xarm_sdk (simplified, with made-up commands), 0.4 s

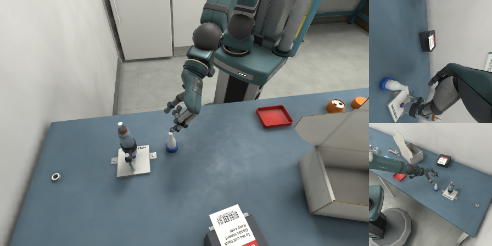R 625 131 150, 59 -37 -72, 54 84 1, 39, tips 15 5 125, 15 76 125, 6 43 74. Base. Camera 865 390 576, -47 -41 -78, -66 75 0
arm.set_servo_cartesian([625.5, 131.1, 150.4, 179.2, 44.2, 147.0])
arm.set_gripper_position(347)
arm.move_thumb(15.1, 5.3, 124.6)
arm.move_index(15.1, 75.6, 125.5)
arm.move_middle(5.9, 43.4, 74.4)
base.move(0.0, 0.0, 0.0)

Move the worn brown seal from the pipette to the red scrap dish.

arm.set_servo_cartesian([696.7, 90.4, 183.4, 178.5, 44.6, 141.2])
arm.set_gripper_position(201)
arm.move_thumb(15.1, 18.1, 124.5)
arm.move_index(15.1, 71.3, 125.5)
arm.move_middle(5.8, 43.0, 75.2)
